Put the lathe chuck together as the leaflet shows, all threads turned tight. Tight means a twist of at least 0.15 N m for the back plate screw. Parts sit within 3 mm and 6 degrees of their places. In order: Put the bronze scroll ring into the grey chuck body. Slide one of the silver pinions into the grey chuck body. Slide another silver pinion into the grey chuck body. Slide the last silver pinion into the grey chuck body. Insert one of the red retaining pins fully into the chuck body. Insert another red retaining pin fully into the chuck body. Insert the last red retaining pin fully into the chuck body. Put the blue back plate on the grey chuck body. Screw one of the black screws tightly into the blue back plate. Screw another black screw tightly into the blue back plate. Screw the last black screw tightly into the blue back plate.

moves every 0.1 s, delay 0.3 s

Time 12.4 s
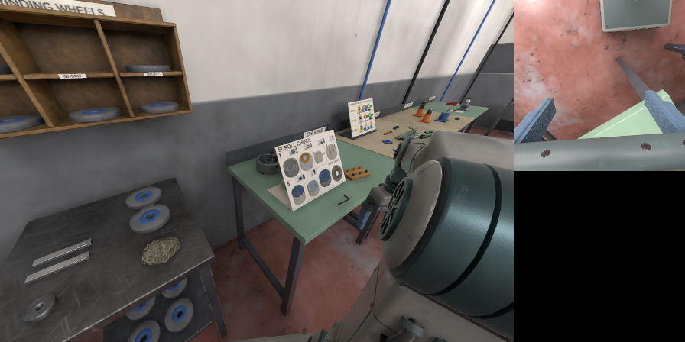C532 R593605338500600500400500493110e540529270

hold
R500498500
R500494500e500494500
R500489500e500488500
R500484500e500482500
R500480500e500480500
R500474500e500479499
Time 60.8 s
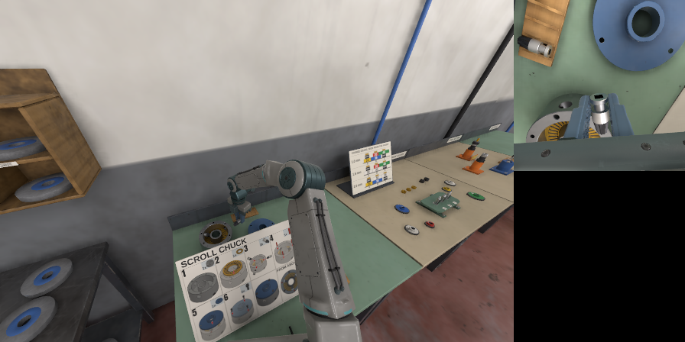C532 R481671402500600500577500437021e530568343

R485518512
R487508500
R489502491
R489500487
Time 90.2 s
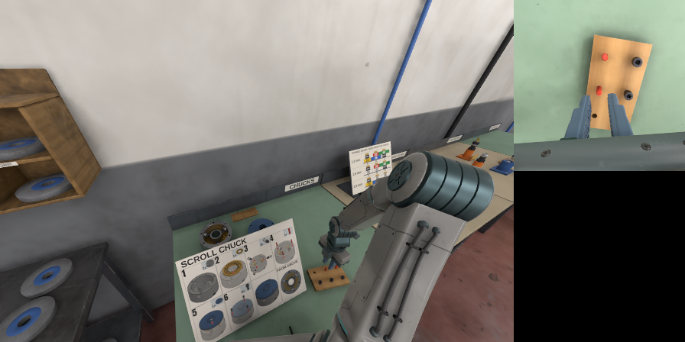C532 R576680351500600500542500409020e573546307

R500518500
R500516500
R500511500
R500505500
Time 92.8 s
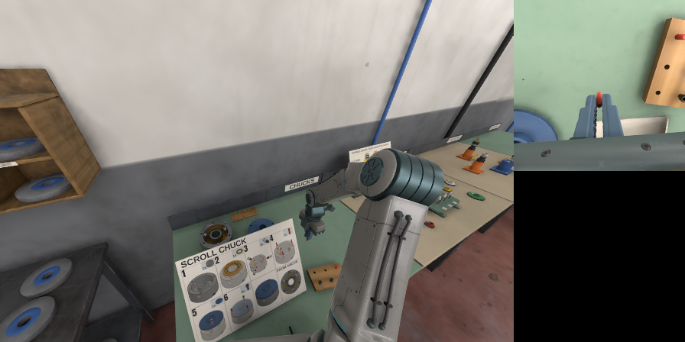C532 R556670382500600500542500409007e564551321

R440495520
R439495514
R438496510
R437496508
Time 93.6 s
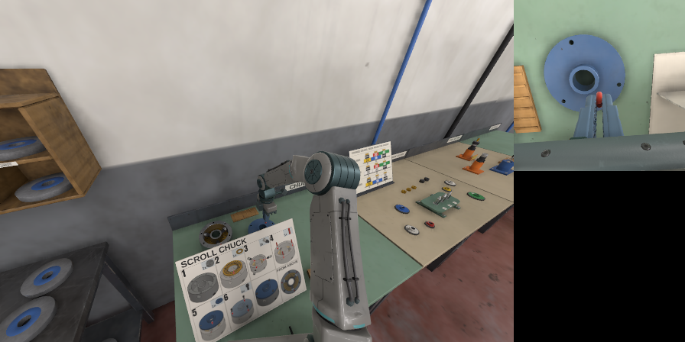C532 R510666399500600500542500409007e542558335

R438496506
R442497506
R453502505
R466508504
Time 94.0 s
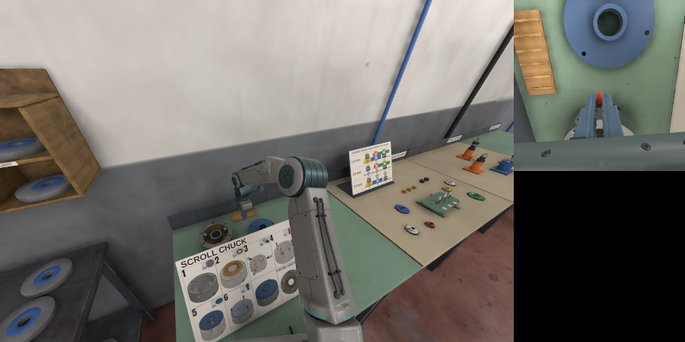C532 R483665402500600500542500409007e528564339

R481513502
R493514501
R499509500
hold
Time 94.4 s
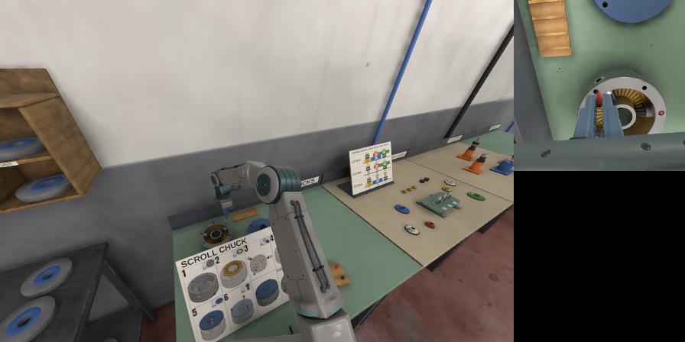C532 R463665404500600500542500409007e515572342

hold
hold
R501503500
R501507500
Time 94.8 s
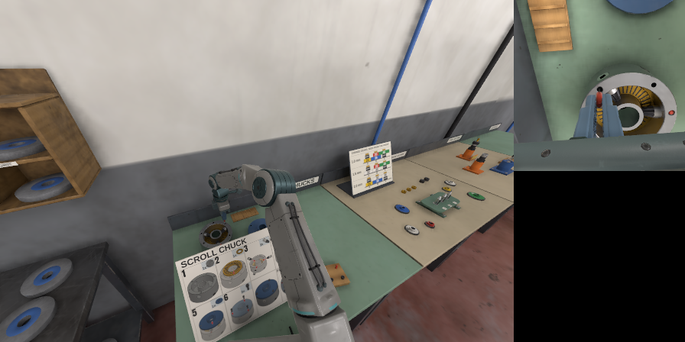C532 R461669404500600500542500409007e513575344

R500510500
R500511500
R500511500
R500511500
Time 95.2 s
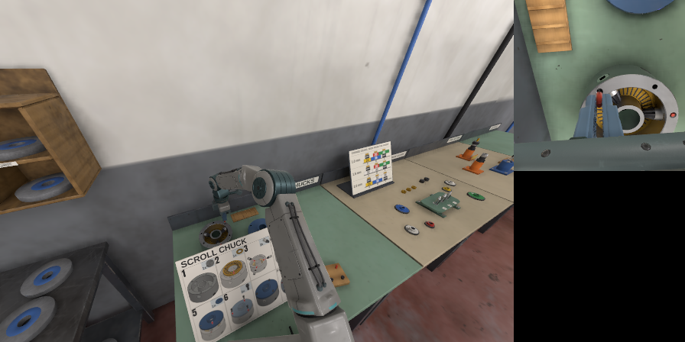C532 R461671404500600500542500409007e513575344

R500511500
R500512500
hold
hold
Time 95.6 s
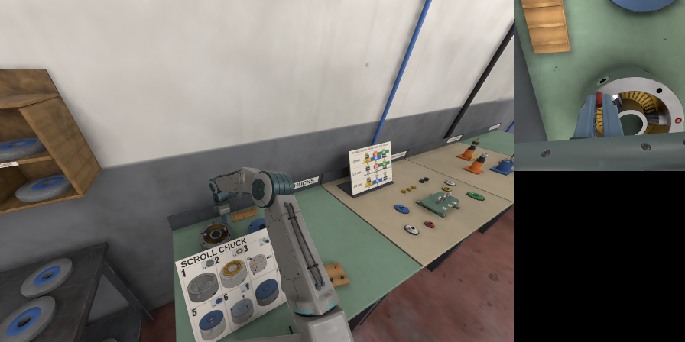C532 R461675405500600500542500409007e512577345

hold
R500505500500500500510
R500505500500500500508
R500504500
hold
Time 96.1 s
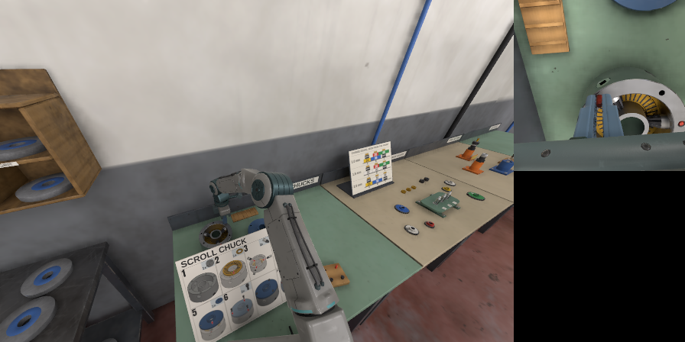C532 R461676405500600500542500409007e512578346

R500497500
R500494500
R500490500
R500487500
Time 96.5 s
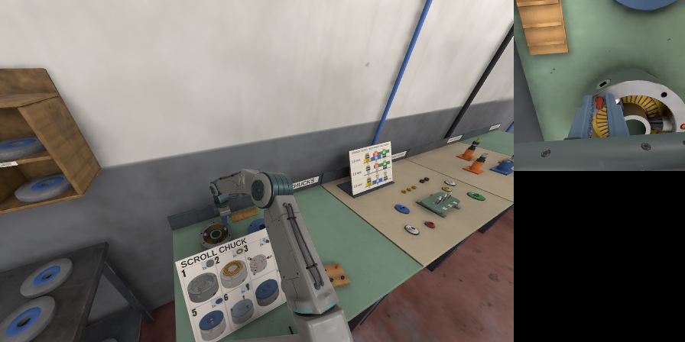C532 R461678404500600500541500409015e512578346

R500488500
R500493500
hold
hold
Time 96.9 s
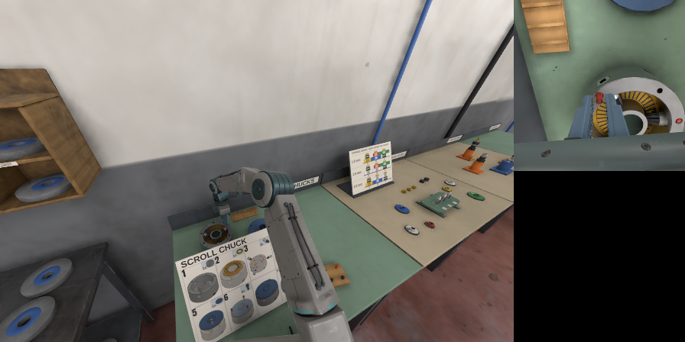C532 R461674404500600501542501409015e513577345

R501500500500500500485
hold
hold
R500500500
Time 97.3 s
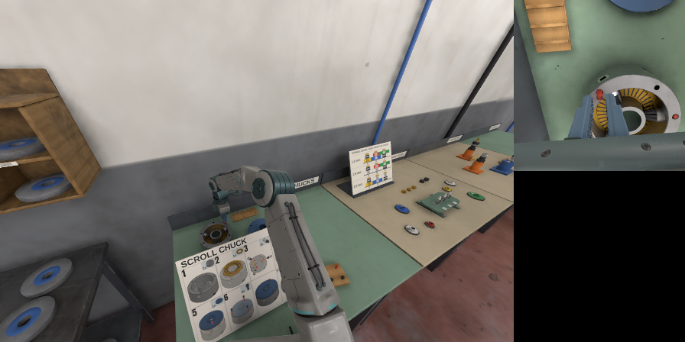C532 R461672404500600500542500409015e513576344

R500501500
R500505500
R500511500
R500516500
R500518500
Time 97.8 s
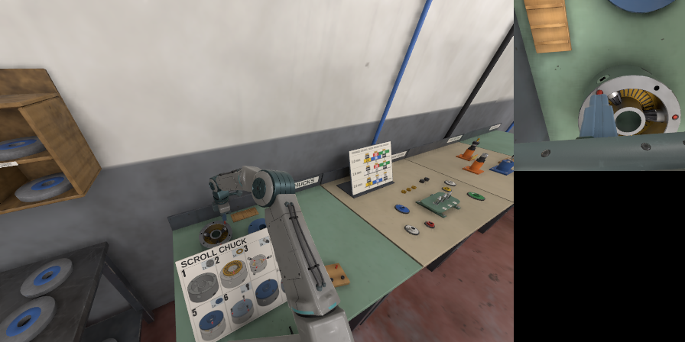C532 R461672404500600500542501409000e513576344

R500521500
R500519500
R500514499
hold
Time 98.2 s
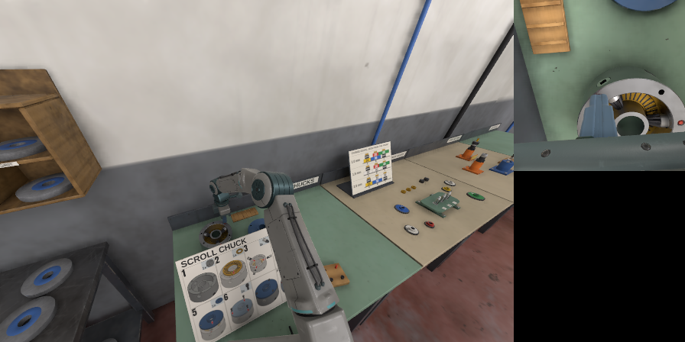C532 R460677405500600501541501409000e512578346

hold
R500505499
R501497500
R504482499
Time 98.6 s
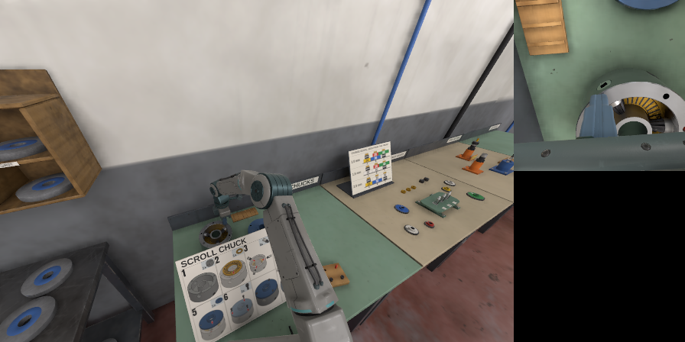C532 R460679405500600501541501409000e511579347

R510468499500500500520
R524469499
R539482500
R553494500
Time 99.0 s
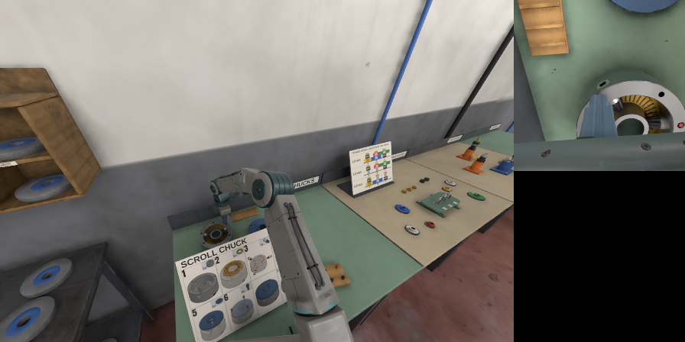C532 R462674404500600500542500409000e513577345

R562500500
R565503499
R565503497
R565503493
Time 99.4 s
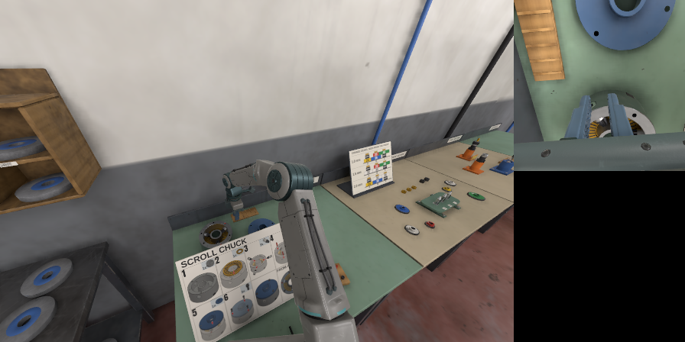C532 R483668404500600500542500409020e527566341

R565503490
R563503485
R562504481500501500500
R560504475
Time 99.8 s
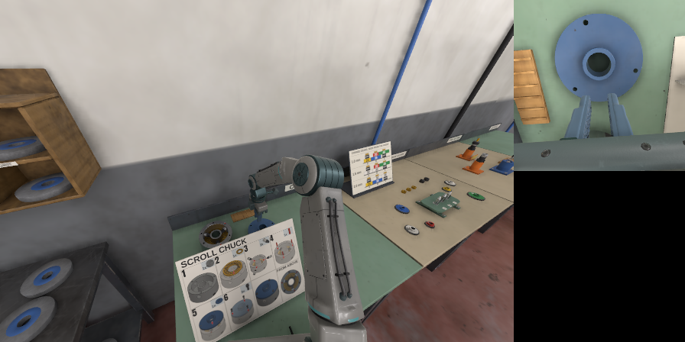C532 R510669402500600500542500409020e542560337

R558503471
R555503467
R554503464
R553503461
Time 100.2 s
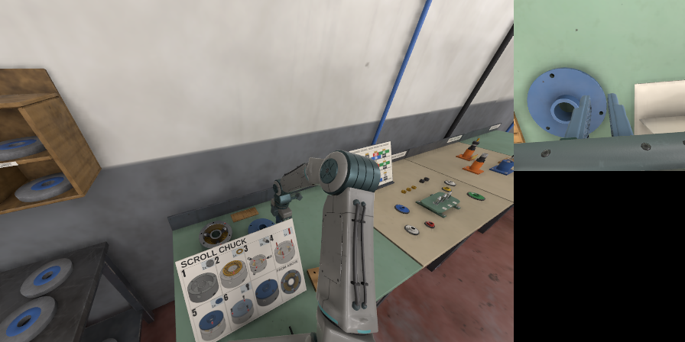C532 R536671392500600501541501409020e555554328

R552503460
R552503461
R552503461
R551503462
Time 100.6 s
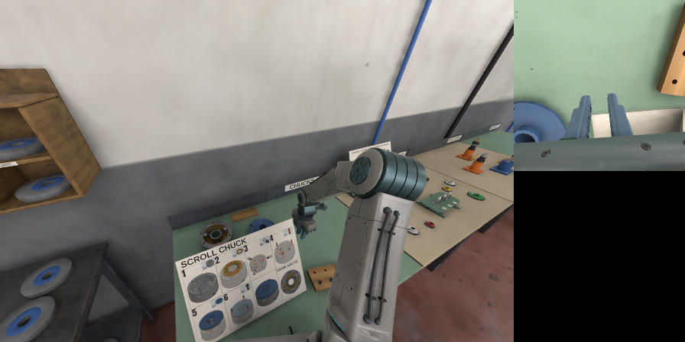C532 R559672376500600501541501409020e565549317

R548504463
R540508470
R529513478
R516516488
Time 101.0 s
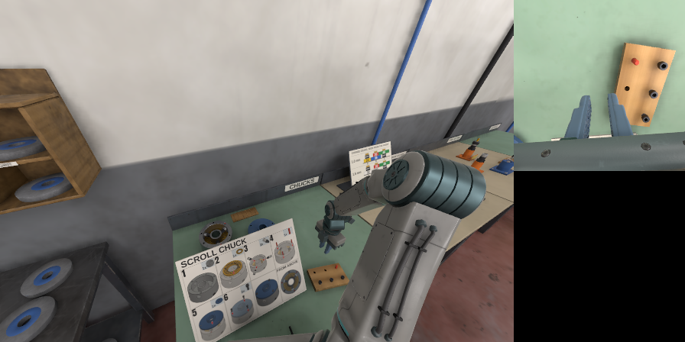C532 R580674360500600501541501409020e574546306

R507515495
R502509499
hold
hold
